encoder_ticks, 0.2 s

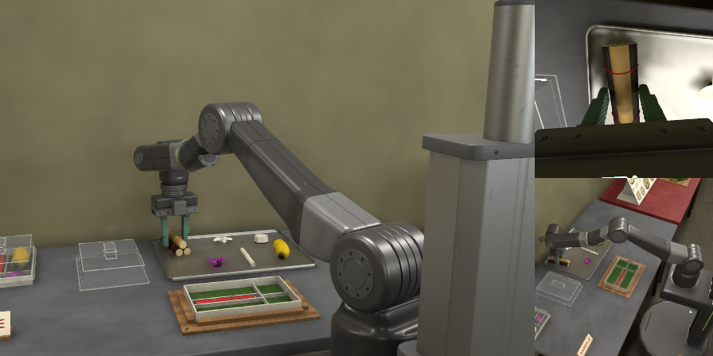R joints -17 74 25 0 80 10, 797 152 29, 0 0 -100, 12 -99 0, 41. Torso joints 456. Base. Camera -664 474 504, 91 -36 -20, -36 -93 2
1859,2890,2337,2047,2961,2162,41,456,0,0,2048

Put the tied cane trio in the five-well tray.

1859,2882,2337,2046,2970,2162,35,456,0,0,2048
